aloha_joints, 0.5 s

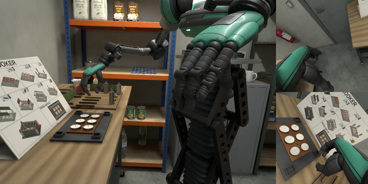R joints -14 42 -4 118 25 -59 23, 406 -297 977, 1 -1 -100, 100 3 1, 27, tips 15 27 124, 23 69 125, 7 69 125, -10 40 65, -21 39 59. L joints -13 48 15 130 42 -79 20, 393 336 1113, 0 1 -100, -100 1 0, 96, tips 15 12 123, 21 -106 124, 4 -106 125, -13 -107 122, -28 -104 102. Torso joints 462. Base. Camera 639 547 1191, -48 -85 -24, -88 48 3
[-0.233, 0.833, 0.267, 2.270, 0.735, -1.375, 0.344, 1.00, 0.015, 0.012, 0.123, 0.021, -0.106, 0.124, 0.004, -0.106, 0.125, -0.013, -0.107, 0.122, -0.028, -0.104, 0.102, -0.244, 0.735, -0.073, 2.055, 0.440, -1.037, 0.394, 0.28, 0.015, 0.027, 0.124, 0.023, 0.069, 0.125, 0.007, 0.069, 0.125, -0.010, 0.040, 0.065, -0.021, 0.039, 0.059, 0.462, 0.000, 0.000, 0.000]

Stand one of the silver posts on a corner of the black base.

[-0.233, 0.834, 0.266, 2.271, 0.734, -1.375, 0.344, 1.00, 0.015, 0.012, 0.123, 0.021, -0.106, 0.124, 0.004, -0.106, 0.125, -0.013, -0.107, 0.122, -0.028, -0.104, 0.102, -0.689, 0.672, 0.328, 2.220, 0.388, -1.014, 0.550, 0.36, 0.015, 0.022, 0.125, 0.023, 0.071, 0.125, 0.007, 0.072, 0.125, -0.010, 0.040, 0.067, -0.021, 0.039, 0.059, 0.462, 0.000, 0.000, 0.000]
